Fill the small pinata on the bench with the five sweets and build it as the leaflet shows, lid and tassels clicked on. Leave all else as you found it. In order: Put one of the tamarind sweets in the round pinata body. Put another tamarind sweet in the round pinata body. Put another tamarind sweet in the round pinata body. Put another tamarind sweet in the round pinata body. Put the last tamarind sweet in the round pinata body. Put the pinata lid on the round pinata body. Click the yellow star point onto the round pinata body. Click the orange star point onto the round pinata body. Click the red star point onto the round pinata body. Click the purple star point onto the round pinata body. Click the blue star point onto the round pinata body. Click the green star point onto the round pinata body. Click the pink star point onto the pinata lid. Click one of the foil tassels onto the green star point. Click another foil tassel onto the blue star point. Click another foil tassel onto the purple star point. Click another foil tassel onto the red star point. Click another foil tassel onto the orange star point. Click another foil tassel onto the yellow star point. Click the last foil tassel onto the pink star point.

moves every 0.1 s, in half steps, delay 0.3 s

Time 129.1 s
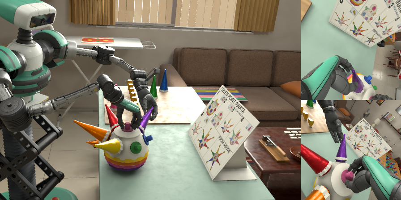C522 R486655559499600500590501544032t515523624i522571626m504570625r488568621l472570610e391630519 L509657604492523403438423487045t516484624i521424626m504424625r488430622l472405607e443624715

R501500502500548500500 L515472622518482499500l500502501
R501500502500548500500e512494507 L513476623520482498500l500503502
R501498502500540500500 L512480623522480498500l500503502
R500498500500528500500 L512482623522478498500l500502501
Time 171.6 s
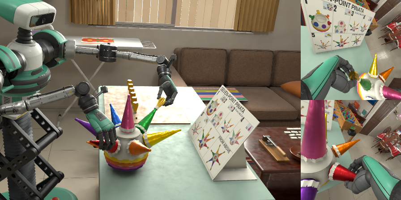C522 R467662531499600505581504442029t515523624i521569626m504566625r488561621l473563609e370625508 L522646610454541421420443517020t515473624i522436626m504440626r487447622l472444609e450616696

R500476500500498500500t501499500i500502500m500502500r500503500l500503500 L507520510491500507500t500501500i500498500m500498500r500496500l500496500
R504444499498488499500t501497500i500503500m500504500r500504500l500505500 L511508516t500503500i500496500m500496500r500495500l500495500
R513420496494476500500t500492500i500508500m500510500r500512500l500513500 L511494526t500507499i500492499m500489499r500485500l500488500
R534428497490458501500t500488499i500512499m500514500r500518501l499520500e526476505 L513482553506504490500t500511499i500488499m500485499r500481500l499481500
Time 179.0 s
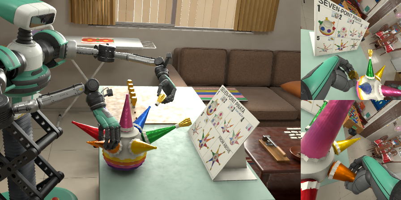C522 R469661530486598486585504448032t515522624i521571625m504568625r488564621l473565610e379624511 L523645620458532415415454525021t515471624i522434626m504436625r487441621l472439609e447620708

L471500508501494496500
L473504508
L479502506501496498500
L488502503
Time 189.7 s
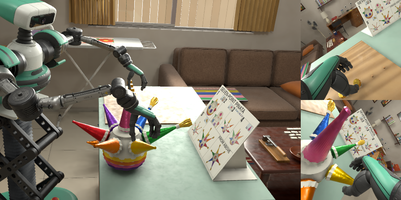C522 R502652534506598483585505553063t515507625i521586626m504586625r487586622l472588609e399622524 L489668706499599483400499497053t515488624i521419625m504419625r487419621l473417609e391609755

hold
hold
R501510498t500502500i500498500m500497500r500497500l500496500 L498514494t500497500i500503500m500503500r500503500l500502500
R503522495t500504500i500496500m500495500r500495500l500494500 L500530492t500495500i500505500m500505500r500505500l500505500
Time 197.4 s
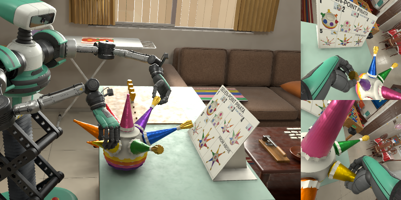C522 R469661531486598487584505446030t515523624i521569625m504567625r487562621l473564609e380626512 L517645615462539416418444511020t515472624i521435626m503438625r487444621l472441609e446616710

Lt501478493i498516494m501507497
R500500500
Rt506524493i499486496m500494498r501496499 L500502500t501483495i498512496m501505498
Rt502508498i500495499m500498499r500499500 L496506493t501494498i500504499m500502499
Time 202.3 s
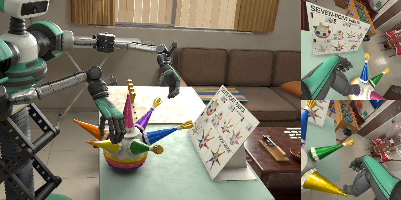C522 R474645513486598488584505445056t515511624i521583625m504582625r487583622l472585609e384611496 L526631604462539416418444511056t515489625i522418626m504417625r487417622l472415609e448602689

hold
hold
hold
hold
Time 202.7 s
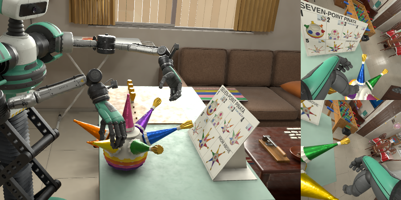C522 R474644509486598487584505446056t515511624i521583625m504582625r487583622l472585609e385611490 L527630601462538416418444511056t515489625i522418626m504417625r487417622l472415609e449602683

hold
hold
R499498502
hold
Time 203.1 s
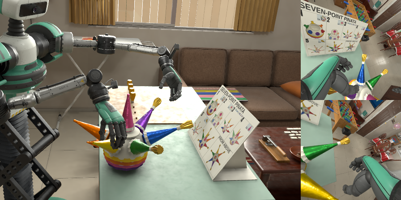C522 R475645508486598488584505445056t515511624i521583625m504582625r487583622l472585609e385611490 L527631599462539416418444511056t515489625i522418626m504417625r487417622l472415609e449602683

R502500499t500498500i500502500m500503500r500503500l500502500 L500500500t500498500i499501500m500502500r500501500l500501500
R508500506500494500500t500497500i500503500m500504500r500504500l500503500 L498502509502498499500t500494500m500501500
R517500518500484500500t500497500i500503500l500503500 L497506528504496501500t500499500m500501500
R535502538500464500500 L494512560509490502500
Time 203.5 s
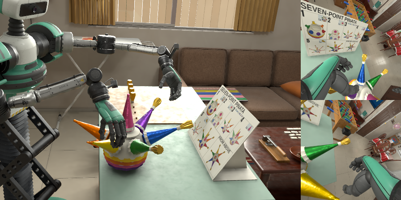C522 R474645508486598487584505445056t515511624i521583625m504582625r487583622l472585609e385611490 L527630600462539416418444511056t515489625i521418626m504417625r487417622l472415609e449602683

R550502553499446498500 L489518588515484502500
R555502555499434498500 L483524609521480500500t500501500
R554504553499430498500 L476526615523476502500
R554506551499430498500 L472526616528474503500e449478577
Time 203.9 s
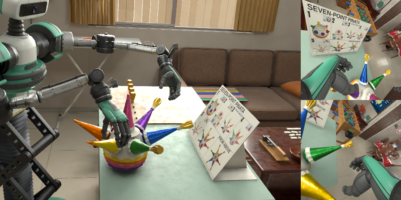C522 R480645513488598486592505461063t515508624i521586625m504586625r487587622l472589609e389611492 L526633608466542416418443504053t515487625i521419626m504418625r487418622l472416609e445601692

R554508551499430498500 L470526614530472502500e447478569
R555514549499432496500 L467528613530470504500e446484561
R555520547501438496500 L465528614530470504500
R536526532501458498500 L463528612533468505500
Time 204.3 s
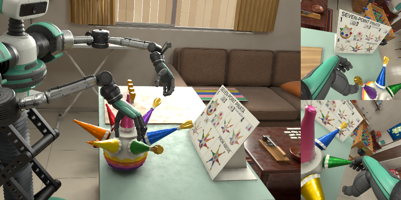C522 R492647524496598482599505510063t515508624i521586625m504586625r487587622l472589609e394612497 L522639632481557420420444479054t515487625i521419626m504418625r487418622l472416609e434597709

R518524512499478498500 L462528610535466505500
R504514499 L459528607537466504500
R499504498 L457528605536466502500
R498500499502500499500 L455528606534468503500
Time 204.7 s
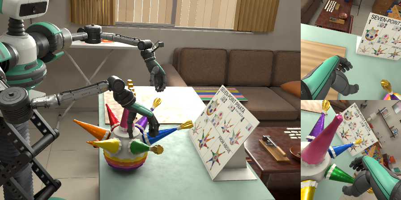C522 R501651532504598482589505545063t515508624i521586625m504586625r487587622l472589609e400614502 L515645656496573432430450450054t515488625i521419626m504418625r487418622l472416609e422596719

L455532606535468505500
L455532606535466505500
L452534605532468504500
L448534604530470504500
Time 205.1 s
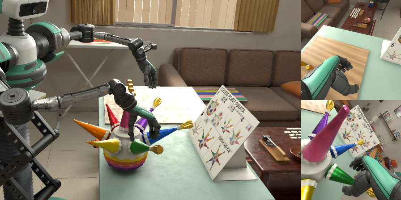C522 R501652532505598482588504547063t515508624i521586625m504586625r487587622l472589609e400615502 L508651676508586450444462427054t515488625i521419626m504418625r487418622l472416609e414597724

L447534600530470504500
L444538599528472505500
L446540596526474503500
L449544587521478502500
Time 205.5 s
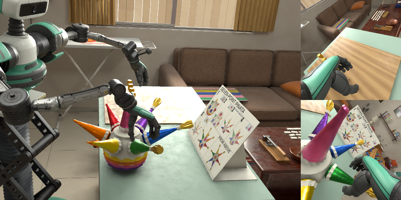C522 R501652532505598483588504547063t515508624i521586625m504586625r487587622l472589609e400615502 L497659702516596476466482408054t515488625i521419626m504418625r487418622l472416609e403599729

L455544569518482503500e475508507
Re502494499 L472538541511490503500
L490526515506496500500e499504498
L499510502e501500498
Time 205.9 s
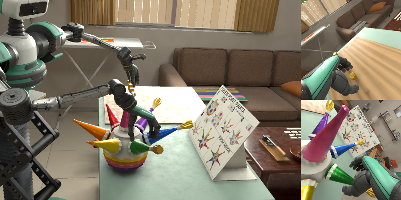C522 R501652532505598482588504547063t515508624i521586625m504586625r487587622l472589609e400615502 L486667721517598495483498402054t515487625i521419626m504418625r487418622l472416609e396599731

L498508501e501506498
Le499500498
hold
hold
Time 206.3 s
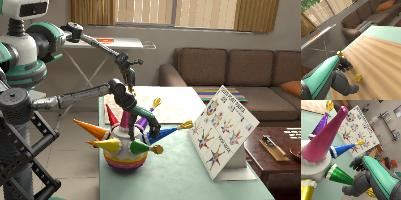C522 R501653532505598483588504547063t515508624i521586625m504586625r487587622l472589609e400614502 L483672725516599500486502401054t515488625i521419626m504418625r487418622l472416609e396600731

R502512499t500504500i500497500m500497500r500498500l500497500 L502514499t500497500i500503500m500503500r500503500l500503500
R501524498t500506500i500495500m500495500r500495500l500495500 L504528499t500495500i500505500m500505500r500505500l500505500
R503534495l500495500 L506540498m500505500r500505500l500505500
R502536493t500505500i500495500m500495500r500495500l500495500 L506540500t500496500i500506500m500505500r500505500l500505500
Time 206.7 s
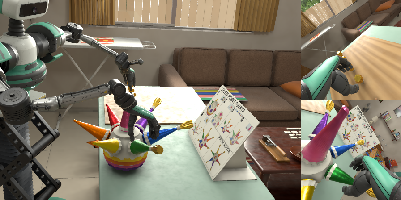C522 R501652532505598482588504547063t515508624i521586625m504586625r487587622l472589609e400615502 L483672725516599500486502401054t515487625i521419626m504419625r487418622l472416609e397600731

R501534496t500504500i500495500m500495500r500495500l500495500 L502536499t500496500i500507500m500505500r500505500l500505500
R501524496t500504500i500495500m500495500r500495500l500495500 L500528500t500496500i501507500m500505500r500505500l500505500
R499514498t500503500i500495500m500495500r500495500l500495500 L500516500t500496500i501507500m500505500r500505500l500505500
R499504498t500504500i500495500m500495500r500495500l500495500 Lt500495500i500507500m500505500r500505500l500505500
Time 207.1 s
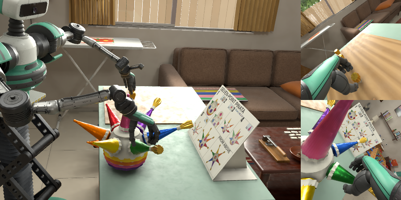C522 R502659531505598483588504547051t515514624i521580625m504580625r487581622l472582609e399617502 L485680725516599500486502401042t515482625i520425626m504425625r487424622l472423609e400600730

Ri500495500m500495500r500494500l500495500 Lt500495500i500507500m500505500r500505500l500505500
Rt500504500i500495500m500495500r500494500l500495500 Lt500495500i500508499m500505500r500505500l500505500
Rt500504500i500494500m500495500r500494500l500495500 Lt499500500i500503499m500505500r500505500l500505500
Rt500504500i500499500m500495500r500494500l500495500 Lm500505500r500505500l500505500
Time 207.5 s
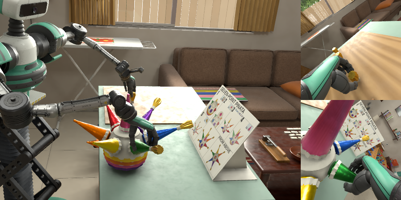C522 R502662531505598483588504547040t515519624i521574626m504574625r487575622l472575609e399618502 L485683725516599500486502401030t515478625i521434626m504431625r487431622l472429609e401601730

Rt500499500m500495500r500494500l500495500 Lm500505500r500505500l501505500
Rm500498500r500494500l500495500 Lm500505500r500505500l501505500
R498500501500502500500t500509498i500492498r500497500l500497500 L500496500t501496500m500501500r500505500l500505500
R493500496500508500500t501519496i499489498m500498499 L500486500t501487498i500505499m500501499
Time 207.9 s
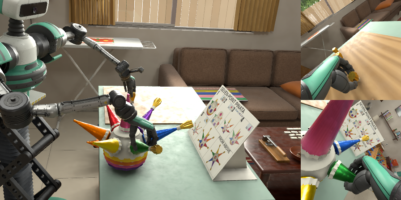C522 R502662531505598483588504547035t515520625i521572626m504569625r487567622l472569609e399618502 L485683725516599500486502401027t515478625i521436626m504437625r487437622l472435609e401601730

R483500492500516500500t502525494i499487497m500496498r500499499 L501474496498500501500t502480496i499508498m500503498l500502500
R472500489500526500500t502523495r500497499 L510452475492504502500t501482495i499509497
R465500487501534502500i500486497m500494498r501495498l500499500 L523436448486510502500t501483495i499512496m500507497r500502500l500502500
R461500486501538502500 L536436419476514505500i500513496m500508497
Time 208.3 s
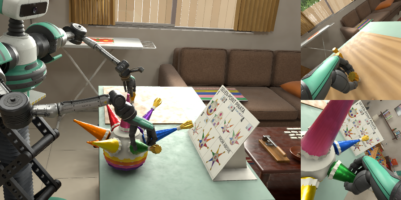C522 R501662530504598482590504543033t515522624i521571626m504568625r487565622l472566609e397618501 L485681725516599499486502401024t515476625i521436626m504437626r487442622l472441609e400600730

R459502488500538500500e476496482 L543446403471518506500t500482495r500502500
R460502492500538500500r500496499 L549454393464520506500
R460500497501540502500 L551456392462522506500t501479494i499513496
R458502499501540502500 L549460393458524507500t501477494i499514496
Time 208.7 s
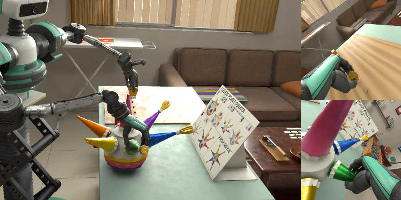C522 R495662528500598482597504524031t515523624i521570626m504568625r488564622l472565609e394619498 L489671715514598489480492402023t515475624i521436626m504438625r487444622l472442609e402600730

R461500501500538500500 L549462393458526507500m501508497
R462500504500536500500 L550464390457526508500i499515495e558490469
R460500507501536502500 L550464390457526508500e562486462
R461502509501536502500 L550464390456524506500
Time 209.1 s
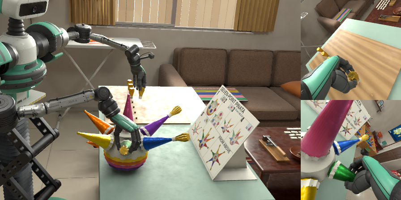C522 R485662526495598482600504492031t514523624i521570626m503568625r487564622l472565609e389619495 L500661688504591458465462414022t515474624i522437626m504438625r487445622l472443609e414598725

R461500511499536502500 L550466390456524506500
R463500517501536502500 L550470389458524507500
R464502518501534502500e510502507 L550470389460522507500
R471502514501528502500 L547474385462520506500
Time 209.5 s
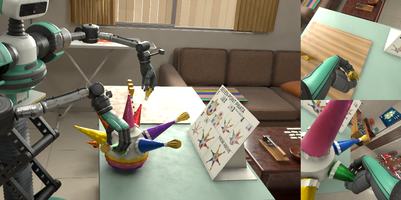C522 R478661527491598484595504470031t514523624i521570626m503568625r487564622l472565609e388620495 L509654667491576436455439434022t514474625i522437626m504438625r487445622l472443609e424597718

R480500512501520502500 L543476386464518506500
R490500507501512502500 L533484389470516504500
L523492402478512502500
L506502434488506501500e522506459
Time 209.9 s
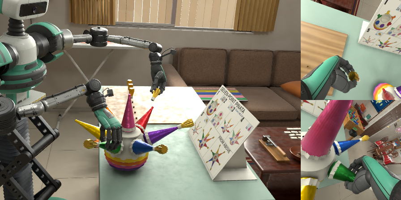C522 R470661530487598486584504447031t515523624i521570626m503568625r487564622l472565609e389621496 L519646640473551418451420466022t514474625i522437626m504438625r487445622l472443609e441599700

L497506466494502502500
R499500502 L493506490t502480494i498514495m500507497
L497502497t502484496i499512496m500506498
L500500500i499512496
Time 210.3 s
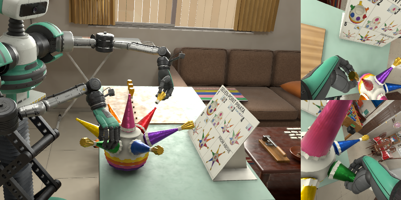C522 R469661531486598487582504444031t515523624i521570626m503568625r487564622l472565609e390621496 L523644622466539415450415481022t514474625i522437626m504438625r487445622l472443609e446601690

hold
Lt501484496
hold
L499500502
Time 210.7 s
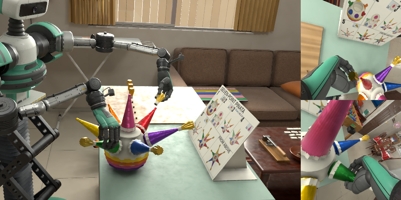C522 R469661531486598487582504444031t515523624i521570626m503567625r487564622l472565609e390621496 L522645621466539414451415482022t515475625i521437626m504439626r487445622l472443609e446601690

L499500504
hold
Rt503521494i499486496m501495498
L500500500
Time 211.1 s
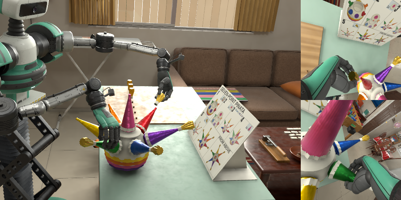C522 R469661531486598487583504444031t515523624i521570626m503567625r487564622l472565609e390621496 L522645621466539414451415481022t515475625i521437626m504439626r487445622l472443609e446601690

hold
L503502495
L507504490500504500500
L512504484501506502500
L512504482
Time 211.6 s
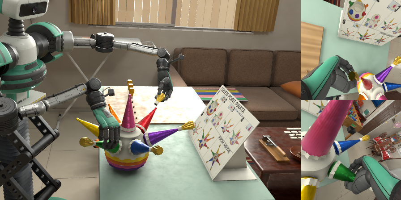C522 R469661531486598487583505444031t515522624i521570626m504567625r487564622l472565609e390621496 L522645622466539414451415481022t515475625i521437626m504439626r487445622l472443609e446601690

L508506483501504502500
L501506489
L496504493
L494504493
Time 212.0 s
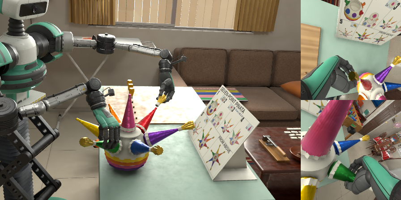C522 R469661531486598487583505444031t515522624i521570625m504567625r487563622l472565609e390621496 L524646619463539416451415483022t515475625i521437626m504439626r487445622l472443609e449602683

L493504491
L495504491
L495504491
L496504493
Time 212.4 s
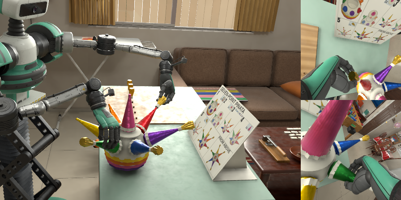C522 R469661531486598487583505444031t515522624i521570625m504567625r487563622l472565609e390621496 L523647617462538416451414483022t515475625i521437626m504439626r487445622l472443609e449602683

L496502495t500484496
hold
hold
hold
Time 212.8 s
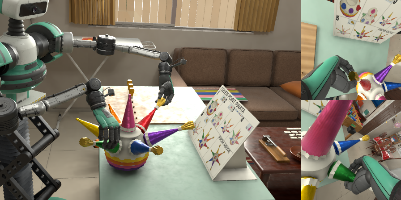C522 R469661531486598487583505444031t515522624i521570625m504567625r487563622l472565609e390621496 L523648615462538416451415483022t515475625i521437626m504439626r487445622l472443609e449603684

Rt503529491i500483495m500494498 L495492491508502498500t501478494i499515495m501507497
R501502502t503531490i500482495m500493498r500496499 L493484481513502494500t501477494i499516495m501508497
R503502503 L490488480t502475492i499517494
R504504505t504531490 L492500486t502477493i498516494
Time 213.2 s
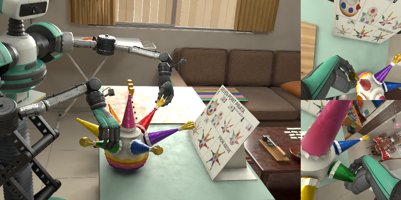C522 R469661531486598487583505444031t515522624i521570625m504567625r487563622l472565609e390621496 L522648615462539416451415483022t514475625i521437626m504439626r487445622l472443609e449602684

R504504507 L493508490t502475493i498516494
R504506507 L492512486t503472491i498518493m501509496
R504508507 L491512484t503469489i499519493
R504508507 L491512482t504467488i499520492m501509496
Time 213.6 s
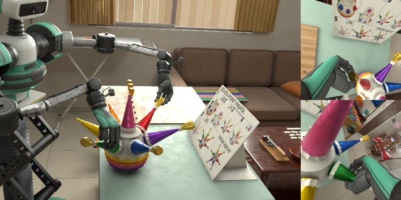C522 R469661532486598487582504444030t514523624i521569625m504567625r487564622l472565609e391621497 L521646612463544418448417478022t514475625i521437626m504439626r487445622l472443609e449601684

L491512484
L492510486
R501506504 L495506491
R501504502 L501502498
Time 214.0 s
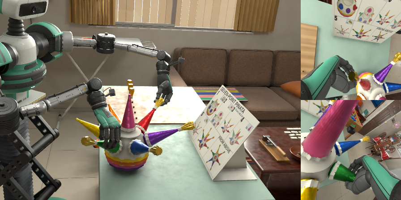C522 R469661532486598486582504443030t513523624i521569625m504567625r487564622l472565609e391621497 L521647612463544418448417479021t514475625i522437626m504439625r487445622l472443609e449601684

R500502500t507531490r501495499 L505498503
R498502499 L506494507
L507494509
Rr501497499 L504494507t503476493i498517494m500508497
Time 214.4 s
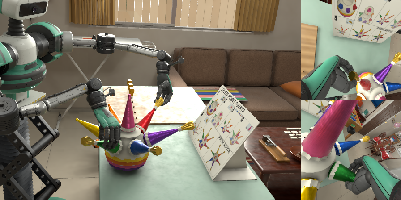C522 R469661532486598487582504443031t514523624i521570626m504567625r487564622l472565609e390621497 L521647612462544419449417479021t514475625i522437626m505439625r487445622l472443609e449601684

Lt503477493i498516494m500507497
L502498501
hold
hold
